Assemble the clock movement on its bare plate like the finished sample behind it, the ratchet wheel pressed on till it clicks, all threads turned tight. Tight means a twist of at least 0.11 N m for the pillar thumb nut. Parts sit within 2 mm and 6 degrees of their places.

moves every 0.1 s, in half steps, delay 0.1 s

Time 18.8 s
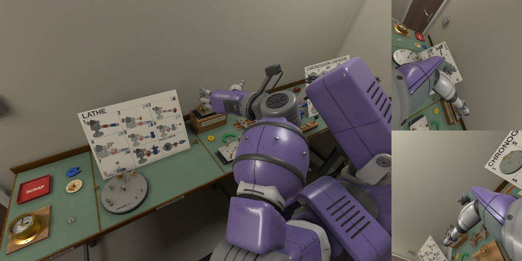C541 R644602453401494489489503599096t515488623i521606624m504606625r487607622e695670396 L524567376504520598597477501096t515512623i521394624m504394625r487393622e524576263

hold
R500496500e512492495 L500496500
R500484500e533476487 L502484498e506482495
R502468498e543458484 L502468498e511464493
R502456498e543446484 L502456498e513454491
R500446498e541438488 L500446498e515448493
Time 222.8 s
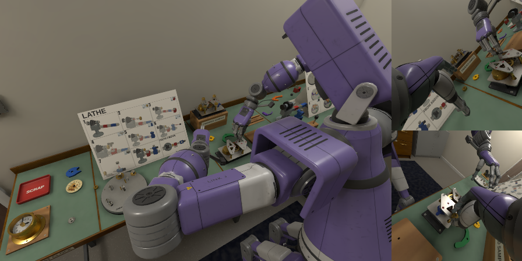C541 R559657422498600493430493429013t515533625i524561626m506561625r490540566e631564437 L512646394497589546492545411096t515512623i524395624m506394625r490460566e487582287

Rt501507497i499494498m500497498r500500499
Rt501514495i498490497m499494497r500500497
Rt502517494i498489497m499492496
R500502502500518500500r500500497e520504504
R500502500500546500500r500500497
R500502502500566502500
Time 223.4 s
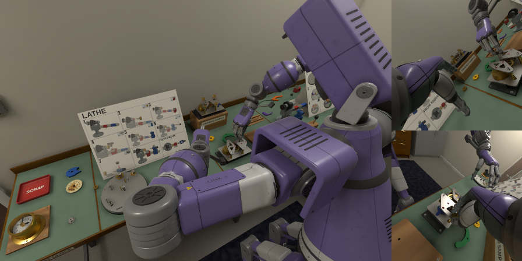C541 R560657422498600493427493432009t515535624i524559626m506560625r490540563e632564437 L512646394497589546492545411096t515512623i524395624m506394625r490460566e487582287

R498502502500570500500r500500497
R498502502502552500500
R498502502502526500500r500501497
hold
R498502504
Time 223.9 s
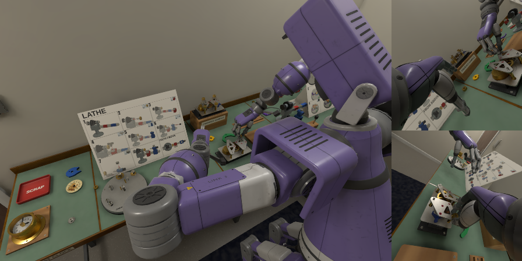C541 R560657421494600495404493473008t513536624i524558626m506559624r490541559e636558435 L512646393497589546492545411096t515512623i524395624m506394625r490460566e487582287

Rt506516494r500501498
R498502504500510500500t506521492i497488495m500491496
R496500504500528500500t507522491i497487495r500501499
R497500506502536502500r500501500
R499500506502538500500r500501500e502494498
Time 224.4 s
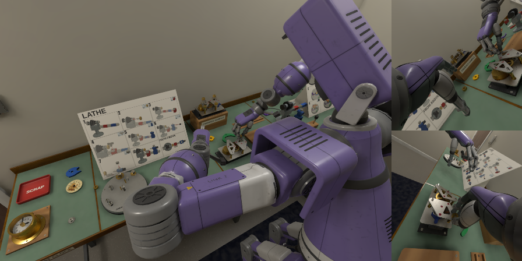C541 R560657422494600495402493482008t513536624i525558626m506558624r490542556e636557435 L512646394497589546492545411096t515512623i524395624m506394625r490460566e487582287

R499500508500532500500
R499500508502518500500
hold
R497500506502502500500i496486494
hold
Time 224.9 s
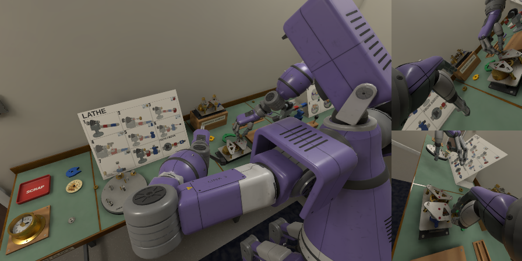C541 R560657422493600497400493504007t514536624i525559626m506558624r490543556e637557435 L512646393497589546492545411096t515512623i524395624m506394625r490460566e487582287

R500500502500500500500
Ri495485494
hold
hold
R500500500500500500500
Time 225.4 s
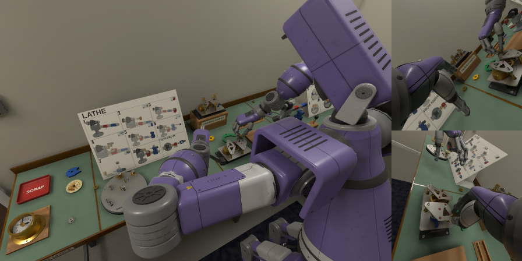C541 R560657421493600497400493504007t514537624i524560626m506558624r490543556e637557435 L512646394497589546492545411096t515512623i524395624m506394625r490460566e487582287

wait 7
Rt507520492i498485494m500493497
Rt503510497i499493498m500496499
Rt499500500i499500500m500501500
Rt500499500i499501500
Rt500498500i499502500m500502500
Rt501498500i499502500m500502500
Rt500497500i499503500m500503500
Rt500497500i499504500m500504500
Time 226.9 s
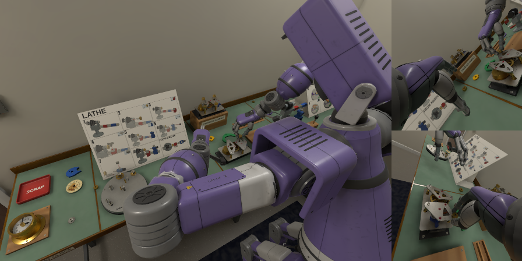C541 R560657422493600497400493504014t514533624i524563626m506561625r490543556e637557435 L512646394497589546492545411096t515512623i524395624m506394625r490460566e487582287

Ri500503499
Rt501498500m500501500r500499502
Rt501498500i501500499r500498506
Rm501500500r500497507
Ri500499500r500498506
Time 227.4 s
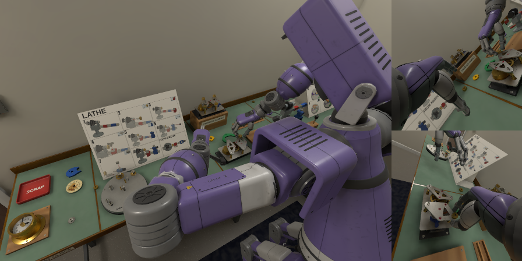C541 R560657422493600497400493504020t514530624i524566625m506564625r490541560e637557435 L512646394497589546492545411096t515512623i524395624m506394625r490460566e487582287

Rr500499504
Rr500500503
hold
R498500502500498500500
R496500504500496500500
R494500505502470500500
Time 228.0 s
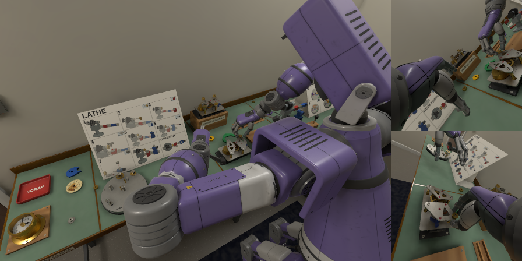C541 R560657422493600497400493503020t514529624i523565625m507564625r490540566e637557435 L512646394497589546492545411096t515512623i524395624m506394625r490460566e487582287

R496500502502428500500
R498500500500400500500
R500500500498390500500e471540511
R502500502500416500500e475546512
R504502502500464498500
